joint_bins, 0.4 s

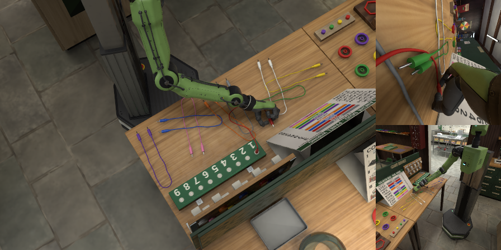R joints -2 32 67 -15 -22, 483 -506 821, 28 -68 -68, 93 37 0, 8, tips 17 30 105, 18 63 107, 7 45 63, -10 43 55. Torso joints 833. Base. Camera 136 -1114 2512, 0 36 -93, 99 -15 -6

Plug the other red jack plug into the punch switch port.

128 128 128 128 128 6 128 131 128 129 123 128 128 127 138 128 126 137 128 128 128 128
